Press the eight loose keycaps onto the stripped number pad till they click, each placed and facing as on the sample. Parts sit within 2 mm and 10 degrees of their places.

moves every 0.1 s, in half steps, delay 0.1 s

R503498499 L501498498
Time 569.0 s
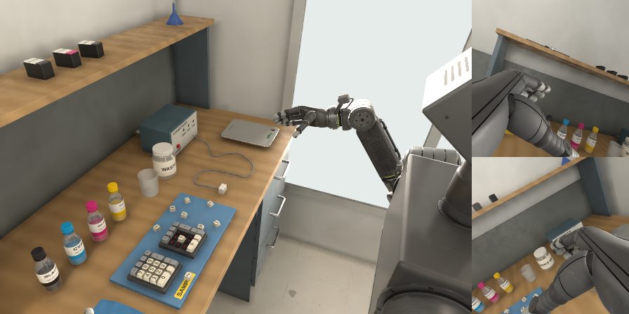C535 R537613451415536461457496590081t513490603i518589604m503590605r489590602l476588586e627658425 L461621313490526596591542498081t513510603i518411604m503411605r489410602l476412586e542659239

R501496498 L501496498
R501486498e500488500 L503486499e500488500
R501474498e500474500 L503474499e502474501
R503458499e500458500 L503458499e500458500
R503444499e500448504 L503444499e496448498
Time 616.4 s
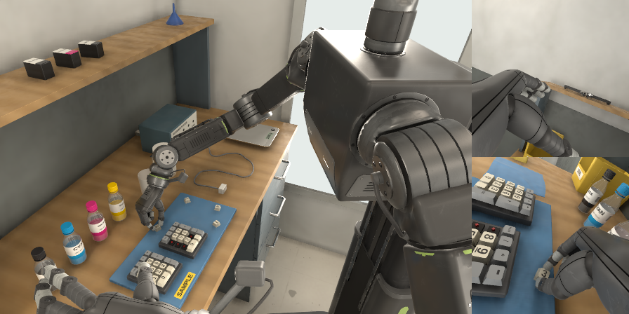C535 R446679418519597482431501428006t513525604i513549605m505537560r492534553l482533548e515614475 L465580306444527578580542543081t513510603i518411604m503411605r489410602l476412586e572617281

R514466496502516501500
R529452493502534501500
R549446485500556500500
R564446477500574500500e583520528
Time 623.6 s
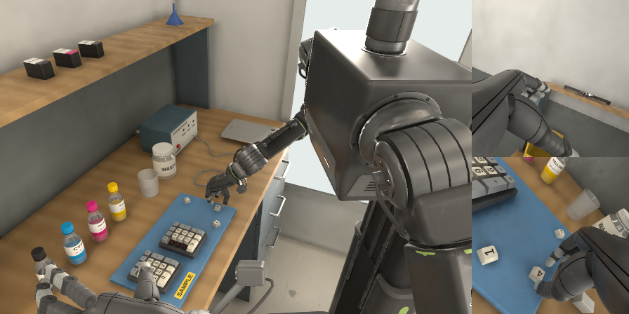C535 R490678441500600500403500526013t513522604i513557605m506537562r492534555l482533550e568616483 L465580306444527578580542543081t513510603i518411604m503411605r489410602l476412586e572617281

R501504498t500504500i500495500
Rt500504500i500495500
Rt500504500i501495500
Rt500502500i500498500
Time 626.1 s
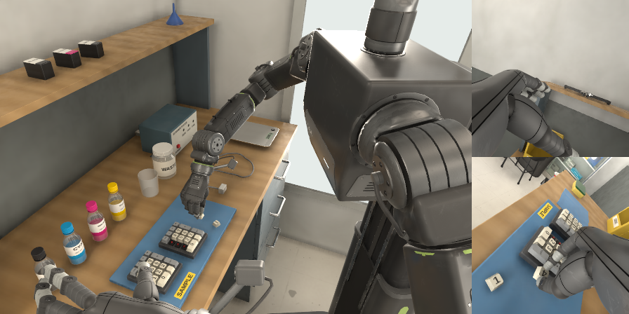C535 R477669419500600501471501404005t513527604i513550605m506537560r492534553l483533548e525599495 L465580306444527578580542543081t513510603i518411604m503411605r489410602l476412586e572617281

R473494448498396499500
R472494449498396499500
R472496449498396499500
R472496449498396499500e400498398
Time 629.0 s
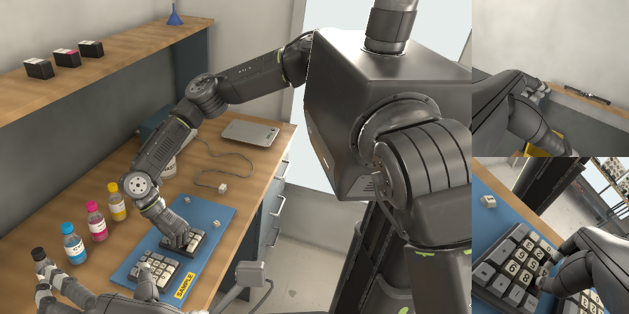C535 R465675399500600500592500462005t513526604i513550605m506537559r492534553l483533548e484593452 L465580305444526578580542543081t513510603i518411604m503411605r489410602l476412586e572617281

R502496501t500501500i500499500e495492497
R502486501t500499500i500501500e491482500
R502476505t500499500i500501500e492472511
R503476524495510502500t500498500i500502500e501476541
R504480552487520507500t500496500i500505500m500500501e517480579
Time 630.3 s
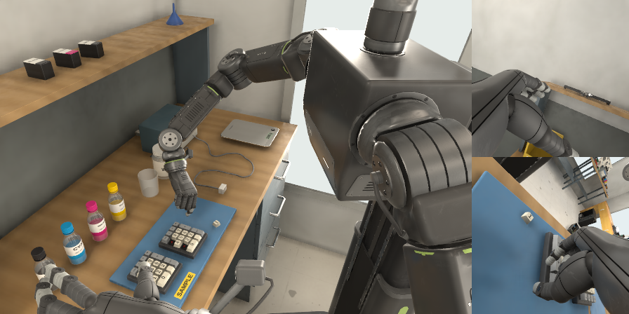C535 R465672430476595478567500426018t513518605i513560605m506537562r492534555l482533550e506587490 L465580306444527578580542543081t513510603i518411604m503411605r489410602l476412586e572617281

R504528590486536522500
R503522567491526518500
R504512540496516512500
hold
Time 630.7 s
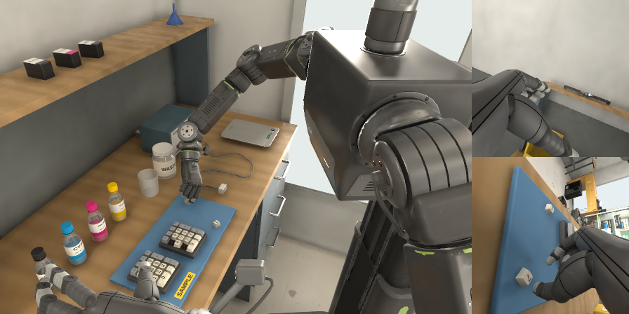C535 R465676445460589477550500413018t513518605i513560605m506537562r492534555l482533550e518587498 L465580306444527578580542543081t513510603i518411604m503411605r489410602l476412586e572617281

hold
hold
hold
hold
hold
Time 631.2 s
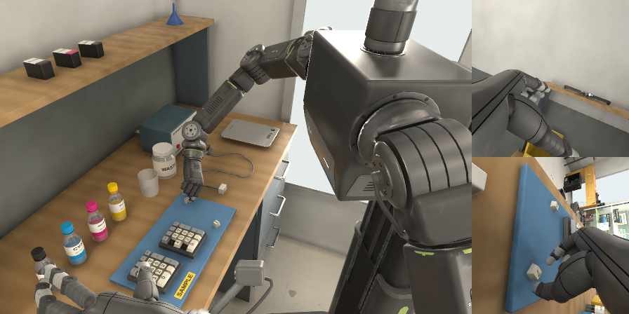C535 R465677448457587478547501411018t513518605i513560605m506537562r492534555l482533550e520587499 L465580306444527578580542543081t513510603i518411604m503411605r489410602l476412586e572617281

R501498498
R502498496
hold
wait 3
Re507510499
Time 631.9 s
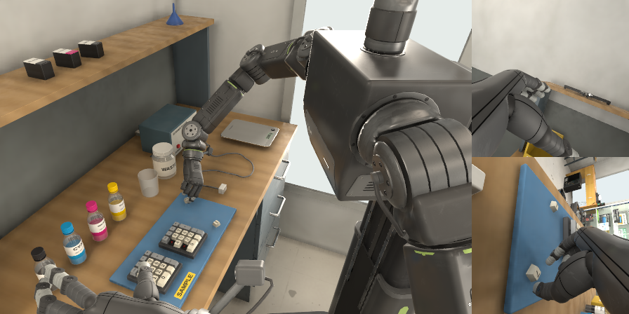C535 R465677447457587478547501412018t513518605i513560605m506537562r492534555l482533550e520587499 L465580306444527578580542543081t513510603i518411604m503411605r489410602l476412586e572617281

Re519522499
Re529532497
Re531536496
Re535540494
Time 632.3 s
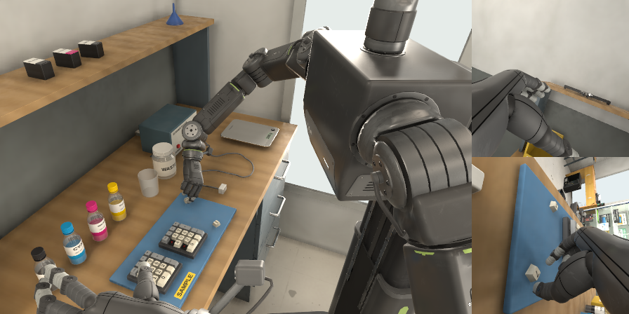C535 R465677447457587478547500412018t513518605i513560605m506537562r492534555l482533550e522590499 L465580306444527578580542543081t513510603i518411604m503411605r489410602l476412586e572617281

Re537544490
Re538546488
Re538550484
Re538552479
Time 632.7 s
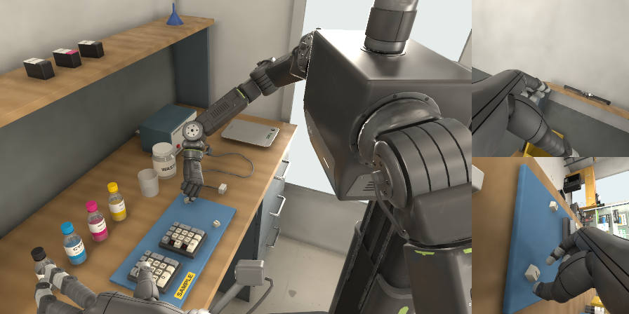C535 R465677447457587478547500412018t513518605i513560605m506537562r492534555l482533550e528596498 L465580306444527578580542543081t513510603i518411604m503411605r489410602l476412586e572617281

Re531544480
hold
hold
hold
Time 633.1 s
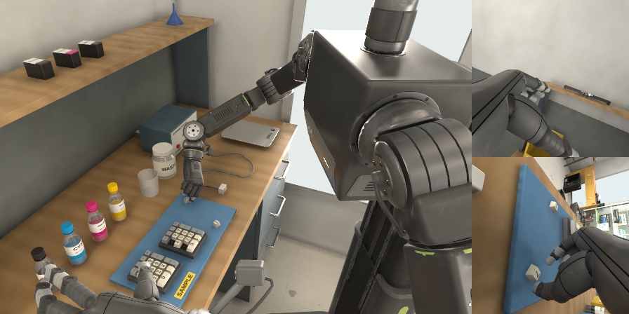C535 R465677447457587478547500412018t513518605i513560605m506537562r492534555l482533550e533603495 L465580306444527578580542543081t513510603i518411604m503411605r489410602l476412586e572617281

hold
R502498501
hold
R502500501t500504500i500497500
R502506501t500506500i500495500
R503512504498500499500t500506500
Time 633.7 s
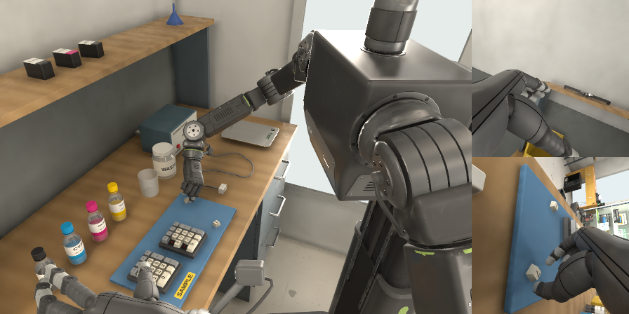C535 R465677448457587478547501412015t513520605i513558605m506537562r492534555l482533550e534603495 L465580306444527578580542543081t513510603i518411604m503411605r489410602l476412586e572617281

R503514504t500505500i500495500
R504512502t500505500i500495500
Rt500505500i500495500
Rt499505500i500494500
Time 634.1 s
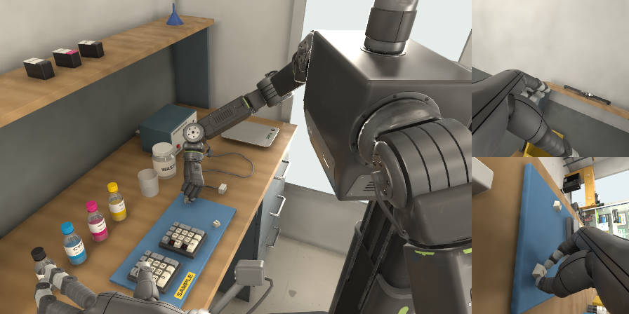C535 R466679448457587477547500412005t513527605i513552606m506537562r492534555l482533550e534605494 L465580306444527578580542543081t513510603i518411604m503411605r489410602l476412586e572617281

Rt500502499i500498499
Rt501504499i501497499m500500499r499500499l500500499
hold
Rm500500498r500500498l500500498
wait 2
R502492501
R502482496
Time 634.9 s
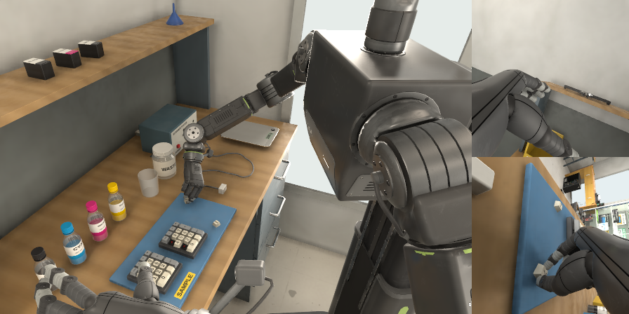C535 R466679448457587477547500412004t513528605i514551606m506537560r492534553l482533548e534605494 L465580306444527578580542543081t513510603i518411604m503411605r489410602l476412586e572617281

R500466478499510502500
R497452453499524502500
R496446421500542500500
R492448394500556500500
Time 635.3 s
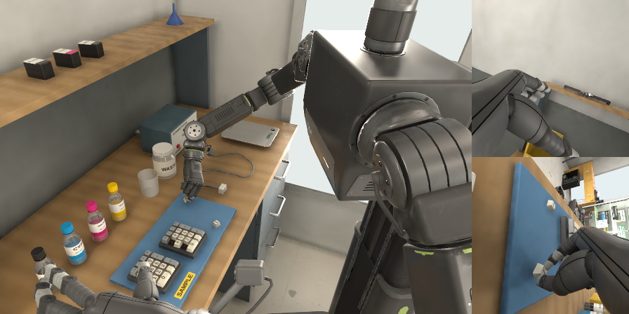C535 R465675445456587479543500409004t513528605i514551606m506537560r492534553l482533548e535603496 L465580306444527578580542543081t513510603i518411604m503411605r489410602l476412586e572617281

R493462376500564500500
R491474367497566501500
R490484361495568504500e515588429
R489490363495568504500e533620391
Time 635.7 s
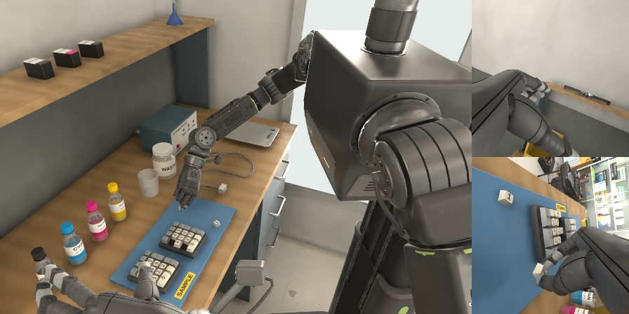C535 R464670429453588496512502401004t513528605i514551606m506537560r492534553l482533548e535604495 L465580306444527578580542543081t513510603i518411604m503411605r489410602l476412586e572617281

R487498375497566505500
R486506393498562504500
R489512417499550502500
R493512440501538503500
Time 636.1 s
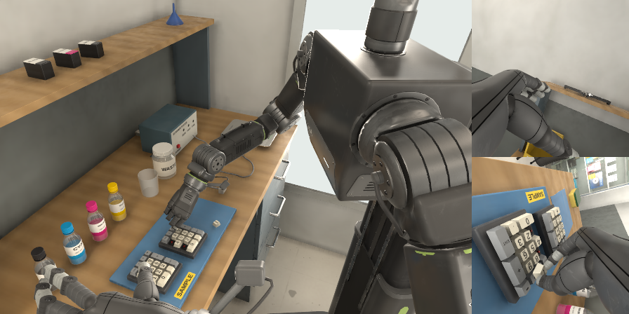C535 R462669409453588511478500402004t513528605i514551606m506537560r492534553l482533548e540622477 L465580306444527578580542543081t513510603i518411604m503411605r489410602l476412586e572617281

R498508465
R500504482502512501500
R503502495
hold
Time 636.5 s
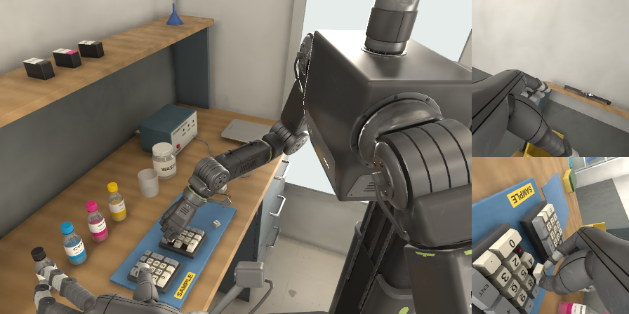C535 R461671401455587518463500407004t513528605i514551606m506537560r492534553l482533548e543630464 L465580305444527578580542543081t513510603i518411604m503411605r489410602l476412586e572617281

hold
hold
hold
hold
R501500503
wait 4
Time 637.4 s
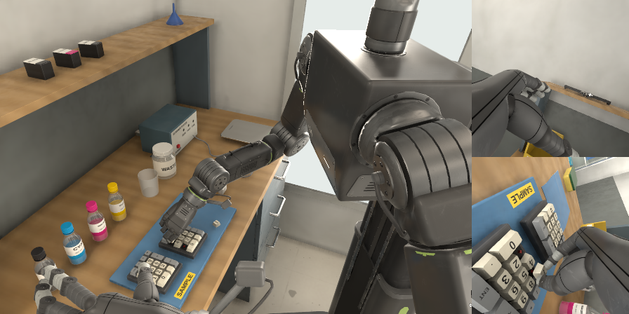C535 R461671401455587519462500408004t513528605i514551606m506537560r492534553l482533548e543630464 L465580305444527578580542543081t513510603i518411604m503411605r489410602l476412586e572617281

R502502501499502502500
R502504501500504500500
R502506501
hold
hold
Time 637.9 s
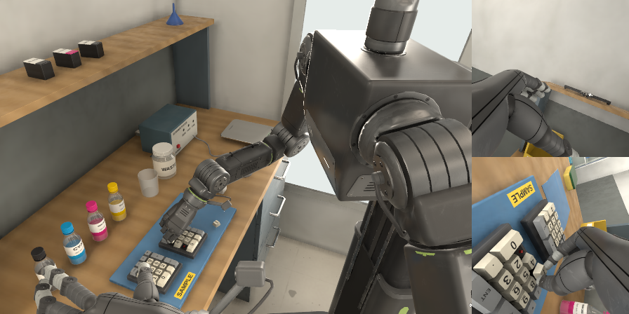C535 R461672401455587520461500408004t513528605i514551606m506537560r492534553l482533548e544630463 L465580306444527578580542543081t513510603i518411604m503411605r489410602l476412586e572617281

hold
R502500501t501502499i500497499
Rt500501500i500499500
Rt500499500i500501500
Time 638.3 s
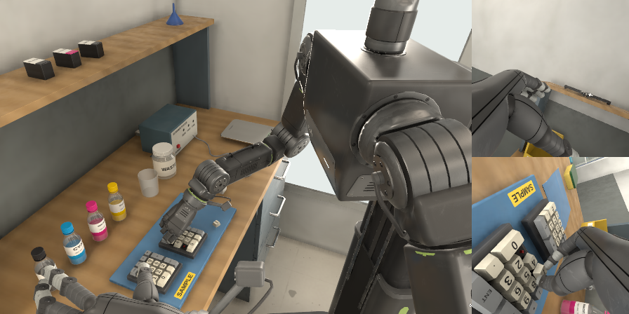C535 R461672401455587520460500408004t513528605i513551606m506537560r492534553l482533548e544630463 L465580305444527578580542543081t513510603i518411604m503411605r489410602l476412586e572617281

Rt500499500i500502500
Rt500498500i500502500
Rt500497500i500503500
Rt500493500i500505500
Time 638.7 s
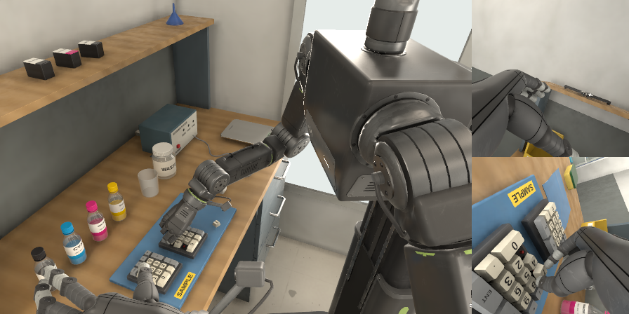C535 R461672401455587520460500408007t513526605i513554606m506537560r492534553l482533548e544630463 L465580305444527578580542543081t513510603i518411604m503411605r489410602l476412586e572617281

Rt500490500i500507500m500500501r500500501l500500501
Rt500493500i499505500m500500502r500500502
Rt500497500l500500501
Rl500500501
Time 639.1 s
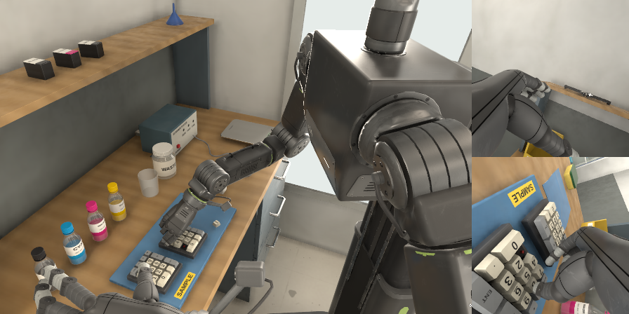C535 R461672401455587520460500408019t513518605i513560606m506537561r492534555l482533549e544630463 L465580305444527578580542543081t513510603i518411604m503411605r489410602l476412586e572617281

hold
R503498504m500500501r500500501
R505494507503500499500
R509490514505500498500
R512490520509500496500
R513492523512500495500
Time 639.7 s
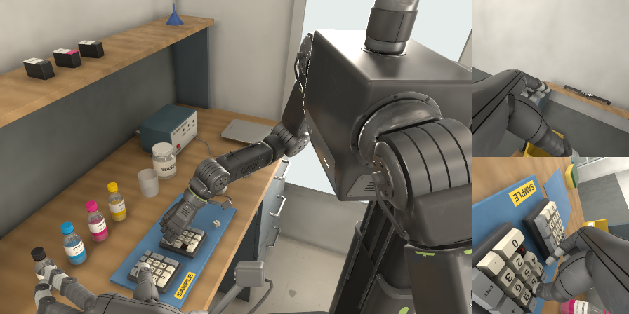C535 R461671402456587521460502408018t513518605i513560606m506537562r492534556l482533550e544630463 L465580305444527578580542543081t513510603i518411604m503411605r489410602l476412586e572617281

R510500519512500495500
R507506513
R505510507
R503510504
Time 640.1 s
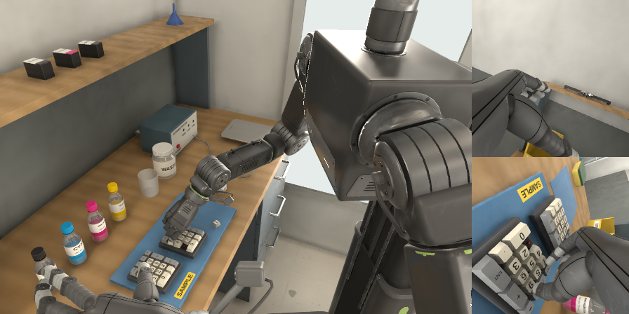C535 R463672405458587526460508409018t513518605i513560606m506537562r492534556l482533550e544630465 L465580306444527578580542543081t513510603i518411604m503411605r489410602l476412586e572617281

R504508502
Ri501499499
hold
hold
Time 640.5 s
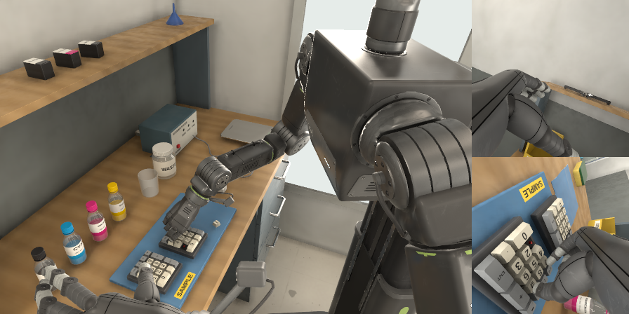C535 R463672405458587526460508409019t513518605i512561605m506537562r492534556l482533550e544630465 L465580305444526578580542543081t513510603i518411604m503411605r489410602l476412586e572617281

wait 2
R504496502500500500500
R504490502498498499500i501499501
R510488507496488491500
R519488515490472481500
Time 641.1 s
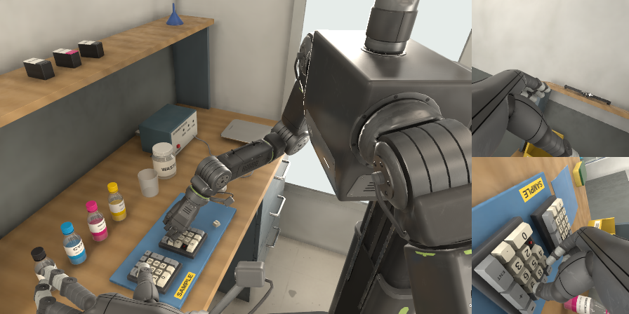C535 R463672405458587525461508408018t513518605i513560605m506537562r492534556l482533550e544629465 L465580305444527578580542543081t513510603i518411604m503411605r489410602l476412586e572617281

R532494526488454467500
R541496533486440454500e435436585
R547498540488432446500e425436569
R549496540491426441500i500501500e425446544
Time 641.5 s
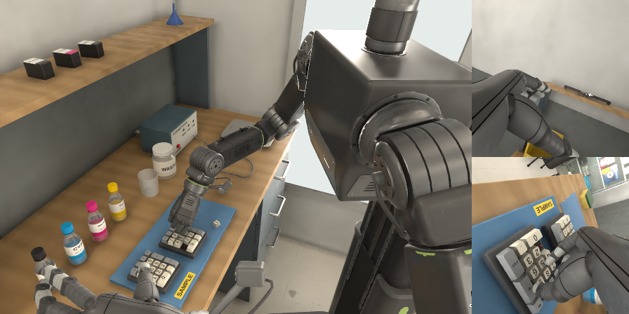C535 R469671409473596510491508401018t513518605i513560606m506537562r492534556l482533550e535621478 L465580306444527578580542543081t513510603i518411604m503411605r489410602l476412586e572617281

R550494538496424439500e415452523
R550494533501424437500e403452508
R550502533509424439500e394452491
R550512533516424440500e386450476
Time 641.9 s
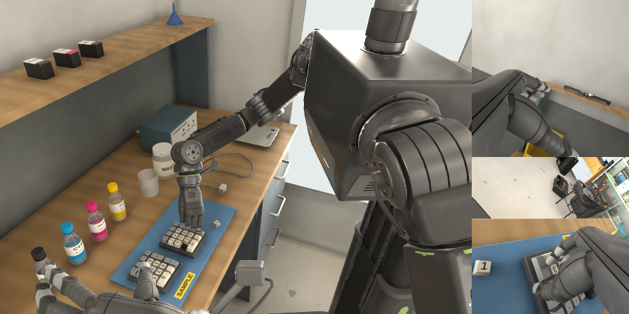C535 R477671413499600504528504404019t513518605i513560606m506537562r492534556l482533550e525615481 L465580306444527578580542543081t513510603i518411604m503411605r489410602l476412586e572617281

R548522530519430447500e379442463
R542528527523438453500e380436453
R533524524523450465500e397442450
R523518521519464476500e423454457
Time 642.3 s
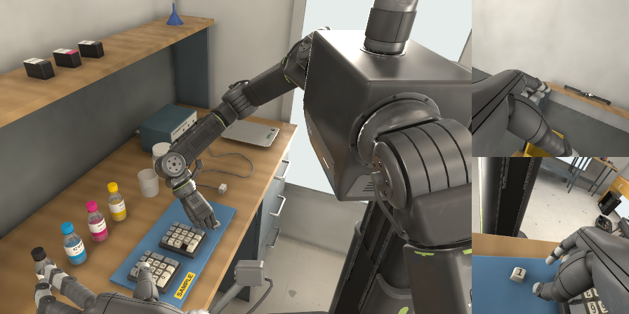C535 R486676418524595520565500424019t513518605i513561606m506537562r492534556l482533550e503604474 L465580306444527578580542543081t513510603i518411604m503411605r489410602l476412586e572617281

R514510516512478486500e454472471
hold
hold
hold
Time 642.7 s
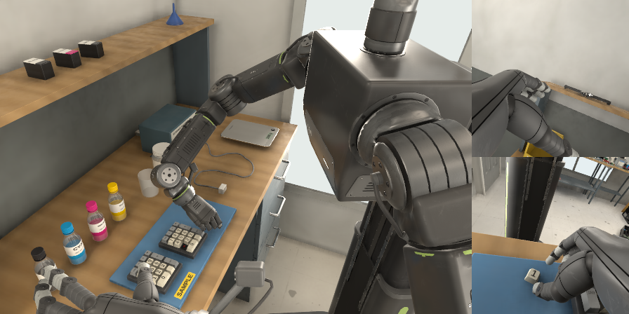C535 R488677420527592527572500430019t513518605i513561606m506537562r492534556l482533550e498601471 L465580306444527578580542543081t513510603i518411604m503411605r489410602l476412586e572617281

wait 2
R507506508t500507500i500494500
R512512515e500496504
R514514516502500501500t500506500i500494500e497492505
R510512512t500506500i500493500e495490502
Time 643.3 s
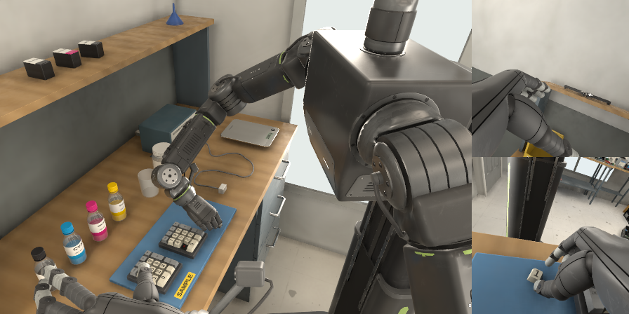C535 R488678421527592528572499430012t513523605i513556606m506537562r492534556l482533550e498601471 L465580305444527578580542543081t513510603i518411604m503411605r489410602l476412586e572617281

Rt500505500i500493500
Rt500506500i501493500
Rt500503499i501496499
Rt500504498i501495498m499500499r500500499
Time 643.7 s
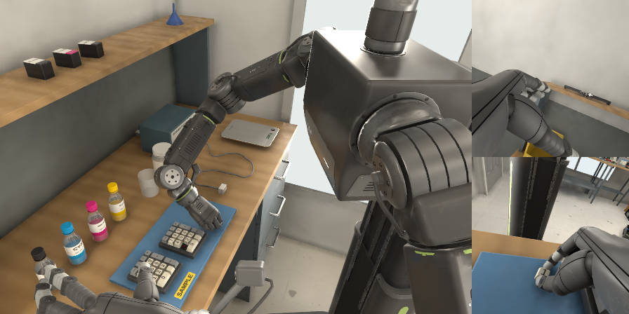C535 R489679422527592528572500430005t513527605i513551607m506537562r492534556l482533550e497599472 L465580306444527578580542543081t513510603i518411604m503411605r489410602l476412586e572617281

Rm500500498r500500498l500500499
Rm500500497
Rr500500498l500500498
hold
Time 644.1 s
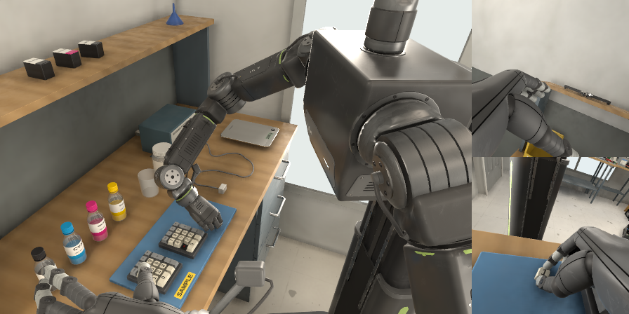C535 R489679422527592528572500430004t513527604i513550606m506537560r492534554l482533548e497599472 L465580306444527578580542543081t513510603i518411604m503411605r489410602l476412586e572617281

R502498501
R502492501
R502482501500502500500e494486508
R497466496500518500500e498478521
R491452491500536500500e506472535
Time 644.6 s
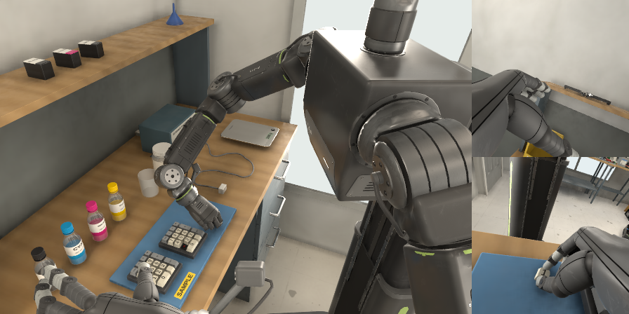C535 R489678422527592528572500430004t513527604i513550606m506537559r492534553l482533547e497599472 L465580306444527578580542543081t513510603i518411604m503411605r489410602l476412586e572617281

R483444484500562500500e520472549
R479446480500582500500e532472560
R475462478498596499500e541478560
R475478475498602499500
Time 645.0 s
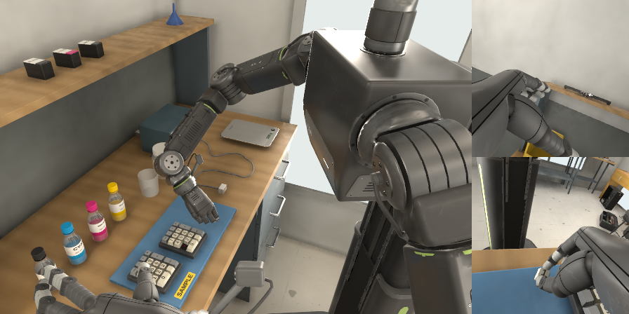C535 R487671420533592520550501413004t513527604i513550606m506537559r492534553l482533547e499594479 L465580306444526578580542543081t513510603i518411604m503411605r489410602l476412586e572617281

R475490475498604499500
R476496476498606499500
R476498476497606501500
R477500474499606502500e536482539
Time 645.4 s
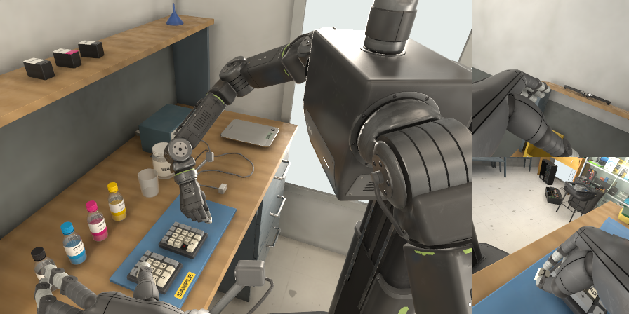C535 R483668415539592500497501400004t513527604i513550606m506537559r492534553l482533547e506592487 L465580306444527578580542543081t513510603i518411604m503411605r489410602l476412586e572617281

R479500475499600502500
R482498475497596501500e525492522
R485496472496592500500e551530515
R486494467495594502500e579568505
